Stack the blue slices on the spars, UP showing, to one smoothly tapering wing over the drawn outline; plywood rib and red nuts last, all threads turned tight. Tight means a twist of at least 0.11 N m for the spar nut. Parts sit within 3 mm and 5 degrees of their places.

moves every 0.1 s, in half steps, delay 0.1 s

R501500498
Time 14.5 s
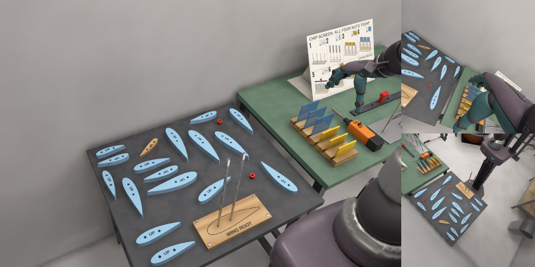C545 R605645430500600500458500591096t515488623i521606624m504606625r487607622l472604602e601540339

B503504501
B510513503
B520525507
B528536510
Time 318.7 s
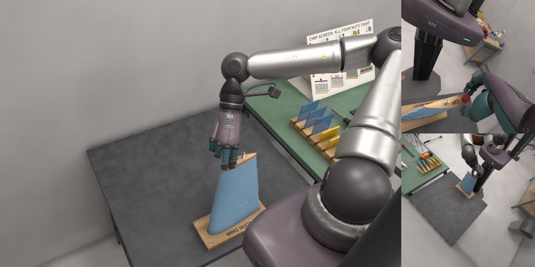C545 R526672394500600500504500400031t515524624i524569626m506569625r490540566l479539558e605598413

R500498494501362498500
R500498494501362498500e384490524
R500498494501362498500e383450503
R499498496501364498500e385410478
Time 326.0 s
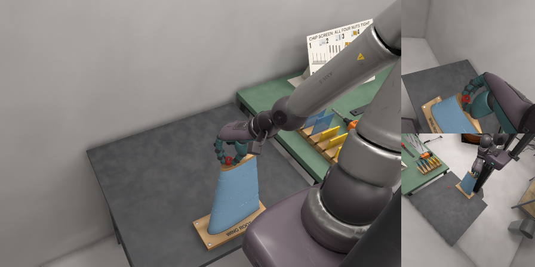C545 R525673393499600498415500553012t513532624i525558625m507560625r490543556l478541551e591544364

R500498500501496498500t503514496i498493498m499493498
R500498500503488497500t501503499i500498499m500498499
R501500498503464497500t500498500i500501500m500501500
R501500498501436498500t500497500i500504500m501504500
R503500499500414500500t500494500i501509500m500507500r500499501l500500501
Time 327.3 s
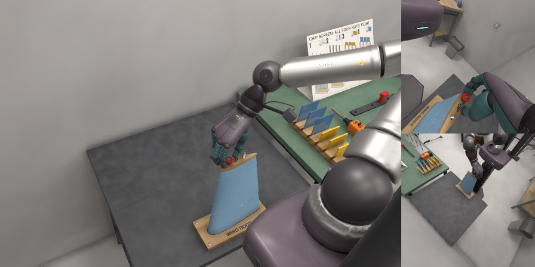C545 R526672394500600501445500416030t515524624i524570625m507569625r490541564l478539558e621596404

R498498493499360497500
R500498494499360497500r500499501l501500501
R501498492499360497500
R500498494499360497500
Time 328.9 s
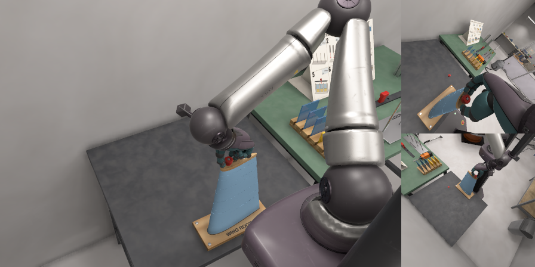C545 R525672393501600499545500589030t515524624i524570625m507569625r490540566l479539559e578574407

R503498499500360500500e650496468
R503498497499360502500
R503498497501384503500
R503496497501420503500
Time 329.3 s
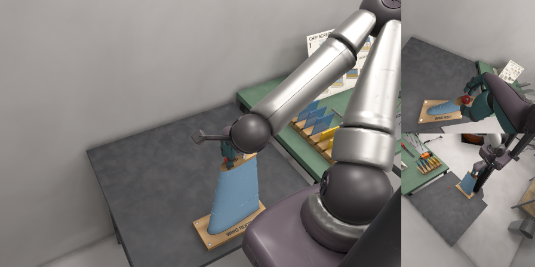C545 R525673393502600499468501595030t515524624i524570625m507569625r490540566l479539559e604574400

R501496498501458503500e568514474
hold
R500500500
hold
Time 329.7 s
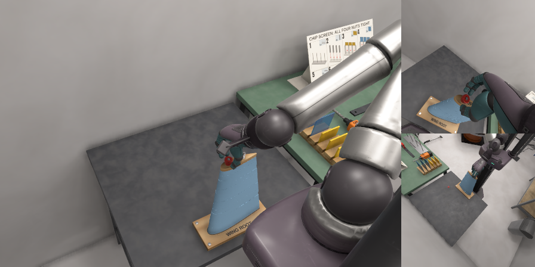C545 R525672393501600500451500587030t515524624i524570625m507569625r490540566l479539559e612575397

hold
hold
Rt500504500i500495500m499495500
hold
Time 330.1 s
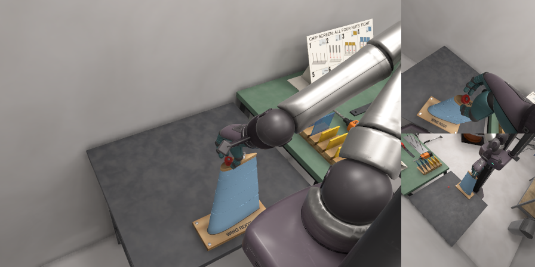C545 R525672393501600500451500587026t515526624i524567626m506567625r490540566l479539559e612576397

Rt500504500i500495500m500495500
Rt500503500i500495500m500495500
Rt500503500i500495500m500495500
Rt500503500i500494500m500495500
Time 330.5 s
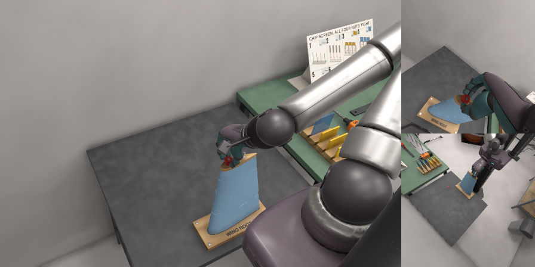C545 R525672393501600500451500587018t515529624i524562626m506562625r490540566l479539559e612576397

Rt500499500i500494500m500499500
Rt500501500i500499500m500499500
R501500496499508502500t501509498i499496498m500495498r500500499l500500499
R501502496499542502500t501517495i498493496m500492496r500500497l500500498
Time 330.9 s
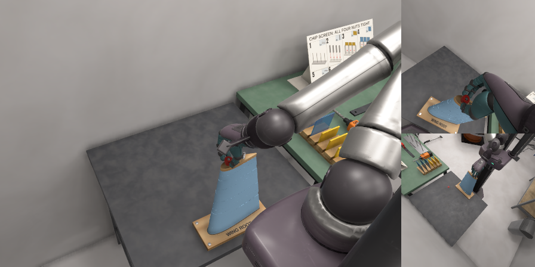C545 R525672393500600500452500588016t515530624i524560626m506561626r490540566l479539559e612576397

R501502498500580500500t501515495i498493497l501500497
R501500498501608498500t501515495i498491497m499491496r500500497
R500498500501620498500t502518494i498490497m499490496r500500497l501501497
R501498498503624499500t503520494i498489497m499489496
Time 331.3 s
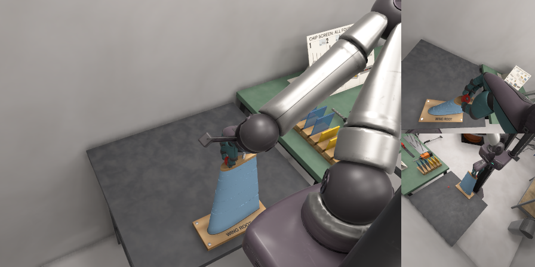C545 R525673393500600499503501600013t514531624i524559625m506559625r491540562l480539556e591573404

R501498498501624498500r500500497l500500498
R503498499501624498500t503521493r500500497l500500498
R503500499500624500500i498490496l500500498
R501500496500624500500
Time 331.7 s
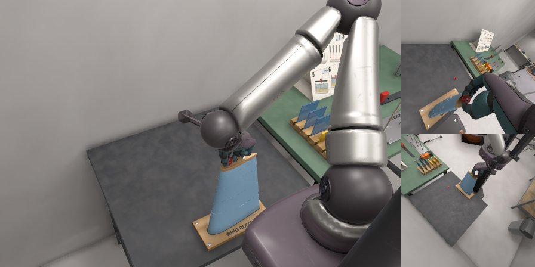C545 R525672393499600500568501573012t513532624i524558625m506559625r491540559l479540553e574574407

R501500496500622500500r499501498l500501499
R501500496498622499500
R503500499498622499500
R503500499498624499500t504520493r500502499l500501499
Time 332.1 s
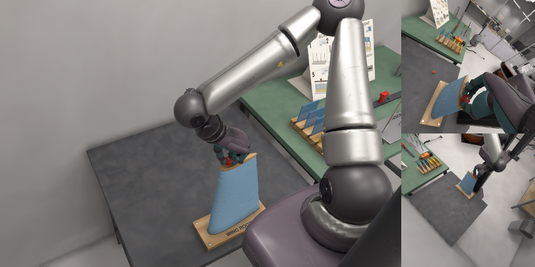C545 R525673393499600500599501511012t513532624i524558625m506559625r490541557l479541552e570576408

R501500498500622500500
R501498498500608500500
R501498498500578500500
R500498500500546500500
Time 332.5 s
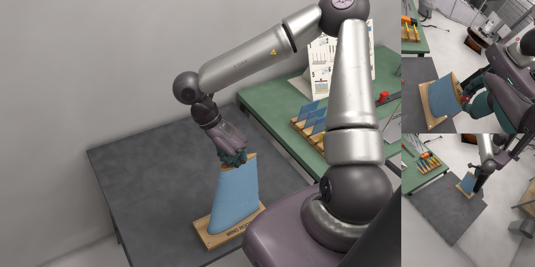C545 R525672393500600501586500450012t514532624i524559625m506559625r490542556l478541551e575576409

hold
hold
hold
R503500499499522502500
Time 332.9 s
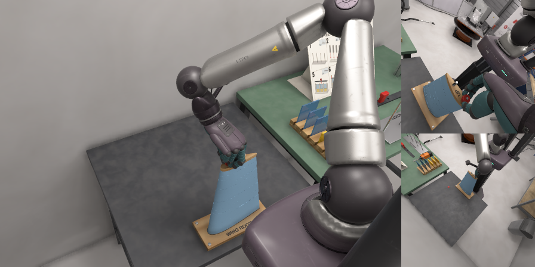C545 R525672393500600501582500442012t514532624i524559625m506559626r490542556l478541551e575576409

R503500499499544502500
R503498499499562502500
R503498499500566500500
R503498499500568500500
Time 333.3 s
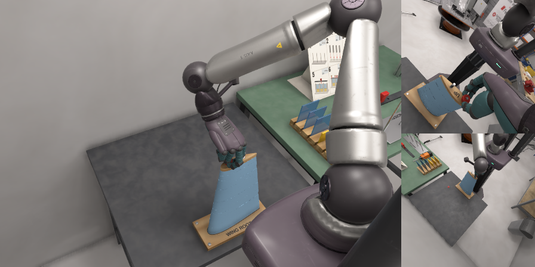C545 R526672393500600500562500421012t514532624i524559625m506559625r490542556l478541551e580575408

R503500499500568500500e556508498
R503500499501568503500e572526505
R503498499499568502500e585542512
R503498499499570502500e588550508
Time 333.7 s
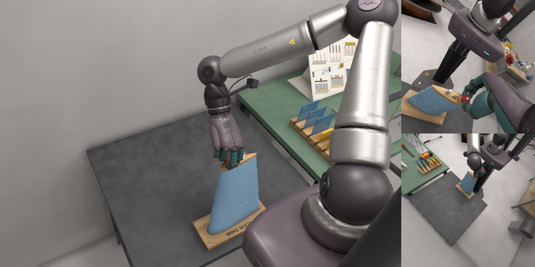C545 R526673393500600501526501404012t512532624i524558625m506560626r490542556l478541551e591578408

R501498498500566500500e587550504
R501498498500554500500e572542499
R500498500500540500500t509519493m500488494r500501499e554528497
R498498499499530502500e539522496
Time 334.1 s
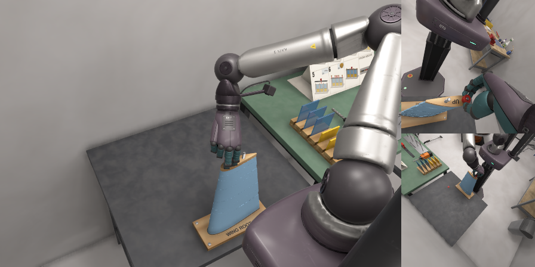C545 R526673393500600500493500400011t509533623i524557625m506561626r490542556l478541551e603586409

R498498499501526503500e534516494
R498498499502524501500e531516496
R498498499502522501500t511519494m499487494
R498498499500522500500e526508492
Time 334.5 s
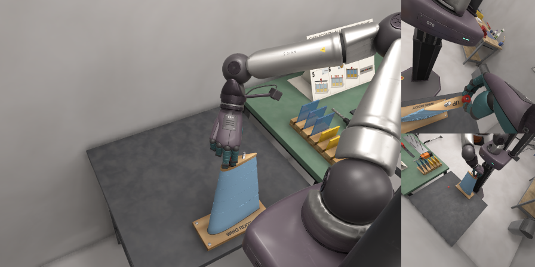C545 R526673393500600500479500402011t510533623i524557625m506561626r490543556l478541551e608588408

R501500498500498500500e498496499
Rt512519494e491498503
hold
hold
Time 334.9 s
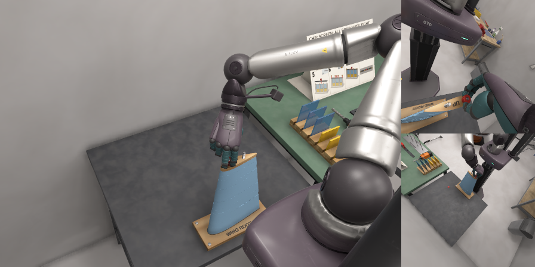C545 R526673393500600500480500402011t511533623i524557625m506561625r490543556l478541551e608588408

Rt512520493
Rt509515496i498493498m500490496
R501498498t503505499i499498499m500497499
Rt499499500i500501500m500501500
R501498498t500497500i500503500m500503500
Rt500495500i500505500m500505500
Rt502491500i500511500m500508499r500498504l500500503
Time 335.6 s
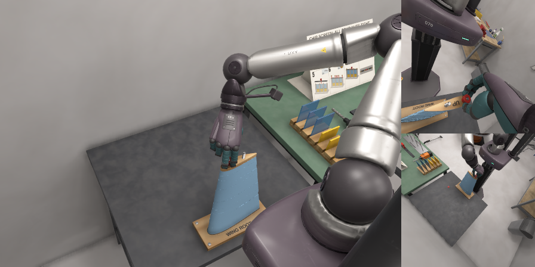C545 R526672393500600500480500402017t511530624i525560625m506563626r490543556l478541551e608588408

Rt503495500i500511499l500499503
Ri499507500m500503500r500498507l501498506
R501498498t502500500i499501500l500499504
R501490498m500499500l500500503
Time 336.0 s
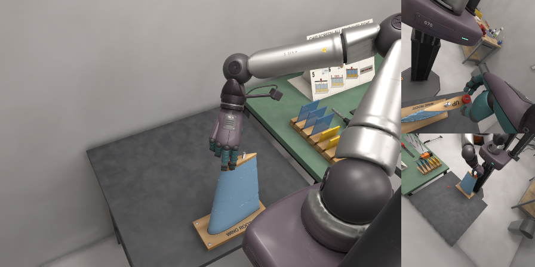C545 R526672393500600500480500402032t514524624i524571625m506570625r490541561l479540556e608588408

R501482498r500500502l500500502
R501468498r500500502
R501462496e511496493
R501468496r500500502l500500501e509502497
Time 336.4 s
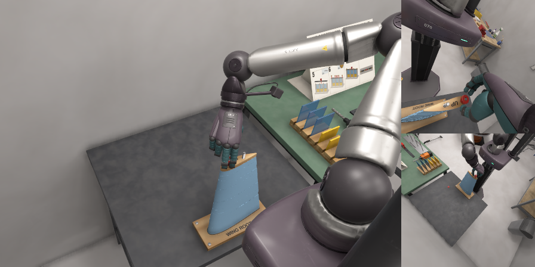C545 R526669393500600500480500402030t514524624i524569625m506569625r490540564l478540558e609586407

hold
hold
Rl501499501
hold
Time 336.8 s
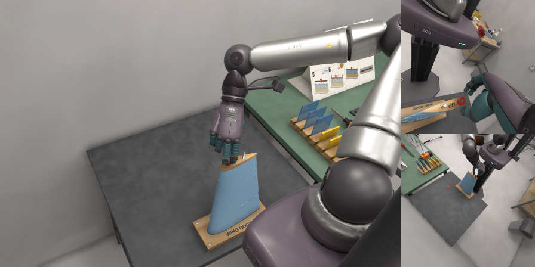C545 R526666393500600500480500402030t514524624i524569625m506569625r490540566l479539560e610587407

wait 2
R500500500
R498506499
R498522499
R498536499
R501536498
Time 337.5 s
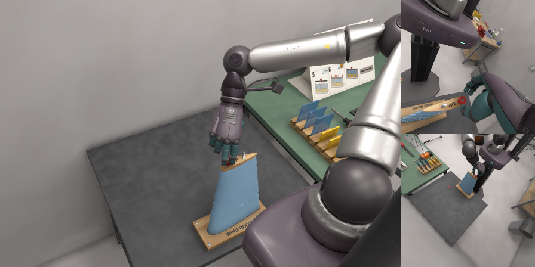C545 R525669393500600500480500402030t514524624i524569625m506569625r490540566l479539560e609588408

R501526498
hold
hold
hold
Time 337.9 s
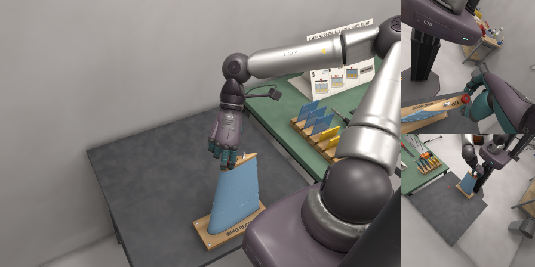C545 R525672393500600500480500402030t514524624i524569625m506569625r490540566l479539560e608590409

R503500499
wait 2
R501500498500496500500
R501500498500488500500
R499500497500460500500
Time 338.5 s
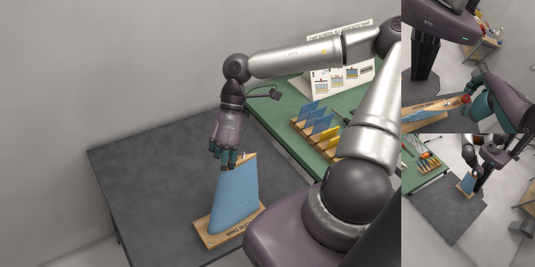C545 R526673393500600500481500402030t514524624i524569625m506569625r490540566l479539560e608590409

R501500498500428500500
R499500497500404500500
R499498497500394500500e414522536
R499498496500392500500
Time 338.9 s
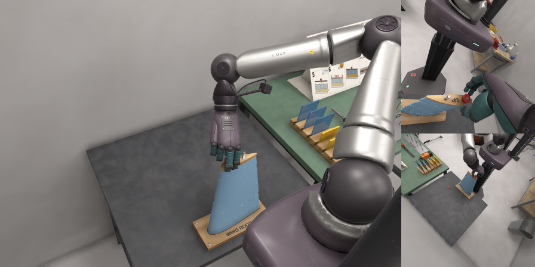C545 R525673393500600500529500404030t514524624i524569625m506569625r490540566l479539560e597593415

R501498496500392500500
R503500497501392498500
R501500498501396498500
R501498498501418498500e444476498
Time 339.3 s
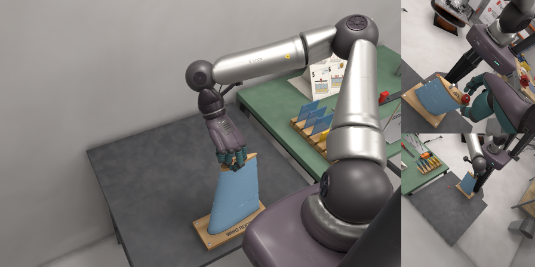C545 R525673393499600500575500434030t514524624i524569625m506569625r490540566l479539560e584594418

R501498498503446499500
hold
R503500499500490500500e491488495
Re499492497
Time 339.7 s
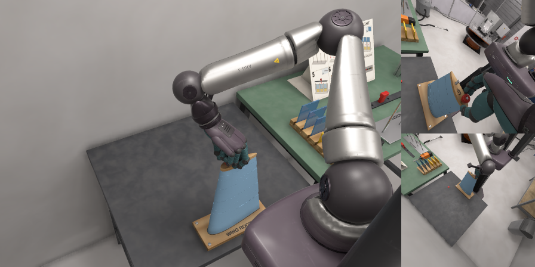C545 R525673393500600500592500460030t514524624i524569625m506569625r490540566l479539560e579591417

hold
hold
hold
R503498497t501504500i500496500m500495500
R502498494
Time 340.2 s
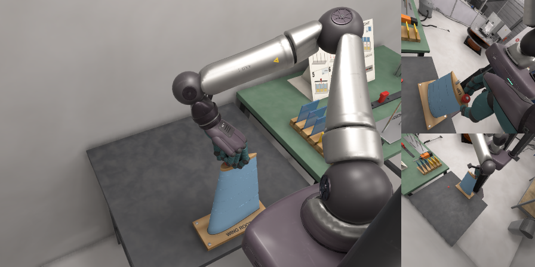C545 R525673393500600500592500460030t514524624i524569625m506569625r490540566l479539560e579590416

Ri500496500m500495500
Rt500503500i500496500m500495500
Ri500496500m500495500
Rt500503500i500496500m500495500
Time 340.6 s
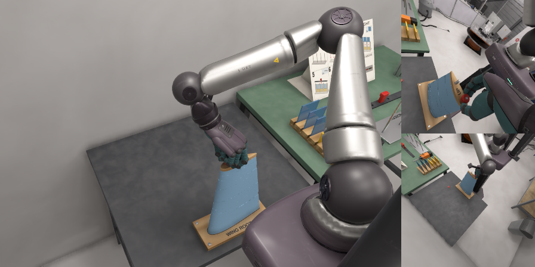C545 R525673393500600500592500460020t515528624i524564625m506562625r490540566l479539560e579590416

Rt500503500i500496500m500495500
Rt500499500i500495500m500500499
Rt500505499i500498499m500497498r500500499l500500499
Rt501512497i499495498m500494497r500500497l500500498
Rt501515496l501500497
Ri499494498m500493497r500500497
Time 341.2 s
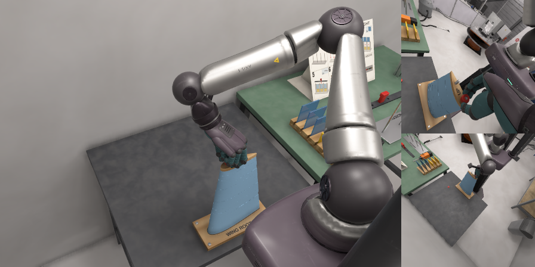C545 R525673393500600500592500460014t515531624i524561625m506559625r491540564l479539557e579590416

Rt502514496i499493498m499492497r500500497l501500497
hold
R503498499502512501500t502515496i498492498r499500497l500500498
R503498499502534501500t502516495i498491497r499500497l500500498
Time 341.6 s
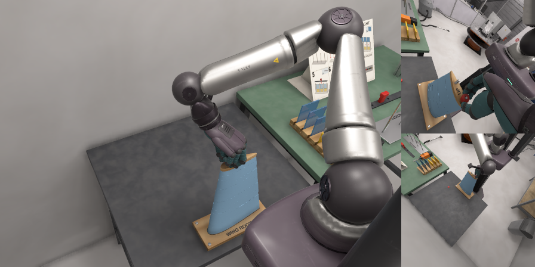C545 R525673393500600500591500457013t515532624i524561625m505557625r490540560l479539555e579590416

R504498499500556500500
R503500499500568500500i498490497r500501497l500501498e539500496
R503498497500572500500t503514496i498492497m500494498
R503498497500572500500t505516495i498492497m500493497
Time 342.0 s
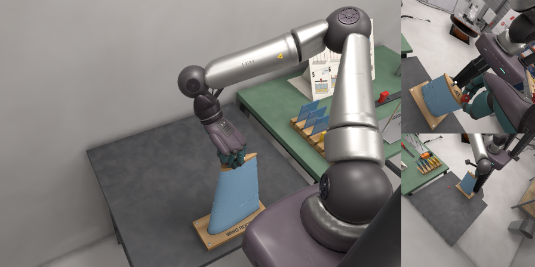C545 R525673393500600501568500427012t511532624i524560625m506558625r490541557l479540552e584590416

R501498496499572502500t507518494i498491497m500491497r500501499l500501499
R501500498499572502500t508520493i498490497m500491496e554500489
R504500499500572500500t509520493r500501499l500501499
R506498500500572500500i498489496m500495497r500501499l500501499
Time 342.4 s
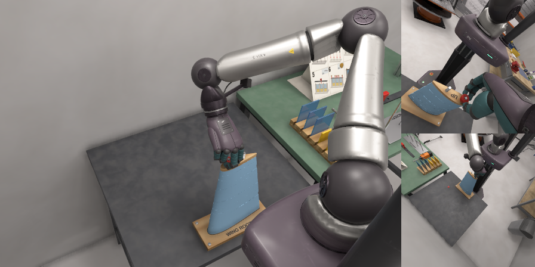C545 R525673393500600500537500407009t511533623i524560625m506554624r490542557l478541552e593589414

R506498500500572500500m500496498
R506498500499572502500
R506498500499564502500t514519494m500495498r499501499e557492475
R506498500500548500500e550504483
